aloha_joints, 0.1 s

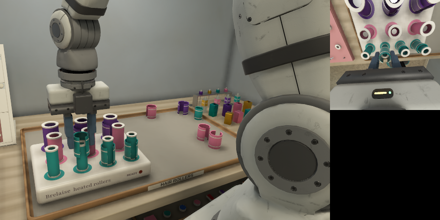R joints -13 18 129 0 32 24, 443 86 118, 1 0 -100, -20 -98 0, 31. Torso joints 512. Camera -19 276 376, 69 -63 -35, -66 -75 7
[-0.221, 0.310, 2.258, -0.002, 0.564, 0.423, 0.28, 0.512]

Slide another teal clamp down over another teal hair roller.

[-0.223, 0.373, 2.273, -0.002, 0.484, 0.425, 0.21, 0.512]
